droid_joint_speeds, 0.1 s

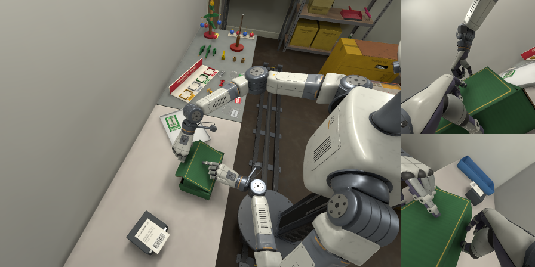R joints 76 10 -92 64 104 -50 -50, 591 89 130, 8 1 -100, -5 100 1, 13, tips 14 26 124, 15 67 125, 6 43 74, -9 40 66, -21 40 59. L joints 10 37 -67 119 120 64 -84, 457 81 93, 71 -14 -69, -70 -4 -71, 69, tips 15 11 124, 15 -103 125, 7 -43 74, -10 -40 66, -21 -39 60. Torso joints 740. Base. Camera 372 459 909, 21 -55 -81, -92 -39 2

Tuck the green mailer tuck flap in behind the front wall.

[-0.14, -0.30, 0.18, -0.71, 0.39, -0.60, -0.23, 0.87, 0.000, 0.000, 0.000, 0.000, 0.000, 0.000, 0.000, 0.000, 0.000, 0.000, 0.000, 0.000, 0.000, 0.000, 0.000, 0.00, 0.00, 0.00, 0.00, 0.00, 0.00, 0.00, 0.29, 0.000, 0.000, 0.000, 0.000, 0.000, 0.000, 0.000, 0.000, 0.000, 0.000, 0.000, 0.000, 0.000, 0.000, 0.000, 0.000, 0.000, 0.000, 0.00]
